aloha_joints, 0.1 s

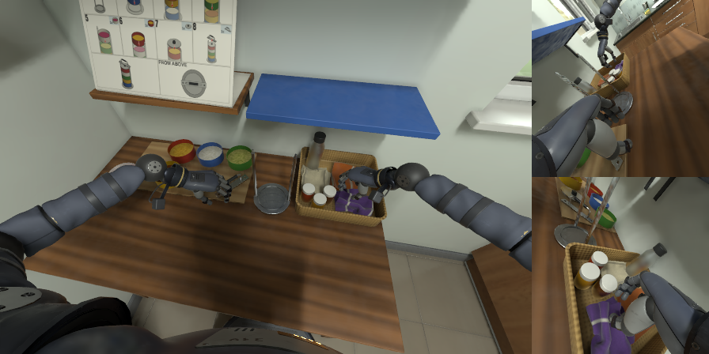R joints 52 52 -72 90 73 -38 -10, 565 -220 94, 3 3 -100, 72 69 4, 33, tips 15 25 124, 23 72 125, 6 73 125, -10 40 65, -21 39 59. L joints 25 59 -44 102 98 -51 -58, 458 219 113, 6 -17 -98, -29 94 -18, 40, tips 15 -20 125, 21 -75 125, 4 -75 125, -13 -75 122, -28 -77 109. Torso joints 793. Base. Head 8 52. Camera 125 11 697, 61 9 -79, 14 -99 0
[0.443, 1.028, -0.761, 1.775, 1.712, -0.882, -1.004, 0.42, 0.015, -0.020, 0.125, 0.021, -0.075, 0.125, 0.004, -0.075, 0.125, -0.013, -0.075, 0.122, -0.028, -0.077, 0.109, 0.900, 0.912, -1.260, 1.578, 1.283, -0.667, -0.178, 0.34, 0.015, 0.025, 0.124, 0.023, 0.072, 0.125, 0.006, 0.073, 0.125, -0.010, 0.040, 0.065, -0.021, 0.039, 0.059, 0.793, 0.000, 0.000, 0.000, 0.140, 0.908]

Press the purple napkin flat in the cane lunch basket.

[0.443, 1.028, -0.761, 1.775, 1.712, -0.882, -1.004, 0.42, 0.015, -0.020, 0.125, 0.021, -0.075, 0.125, 0.004, -0.075, 0.125, -0.013, -0.075, 0.122, -0.028, -0.077, 0.109, 0.900, 0.915, -1.252, 1.519, 1.492, -0.693, -0.489, 0.39, 0.015, 0.020, 0.125, 0.023, 0.073, 0.126, 0.007, 0.073, 0.125, -0.010, 0.040, 0.066, -0.021, 0.039, 0.059, 0.793, 0.000, 0.000, 0.000, 0.142, 0.908]
